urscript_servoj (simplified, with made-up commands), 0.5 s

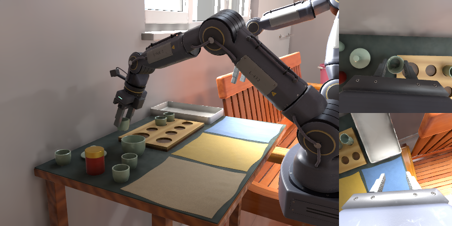R joints -4 3 -6 104 -26 59 21, 437 -308 183, 25 -6 -97, -25 -97 -1, 58. L joints -9 50 -2 62 -25 48 14, 695 157 84, 40 -3 -92, -6 -100 0, 45. Torso joints 381. Base. Camera 30 1024 411, 47 -84 -27, -87 -49 0
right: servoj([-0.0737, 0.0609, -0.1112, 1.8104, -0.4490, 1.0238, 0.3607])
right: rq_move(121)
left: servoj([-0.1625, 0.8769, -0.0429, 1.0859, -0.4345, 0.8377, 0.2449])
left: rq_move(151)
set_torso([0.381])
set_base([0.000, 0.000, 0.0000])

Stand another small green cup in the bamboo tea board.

right: servoj([-0.0734, 0.0613, -0.1114, 1.8109, -0.4489, 1.0226, 0.3605])
left: servoj([-0.3296, 0.9187, -0.0491, 1.1063, -0.4846, 0.8456, 0.4173])
left: rq_move(161)
set_base([0.000, 0.000, 0.0001])
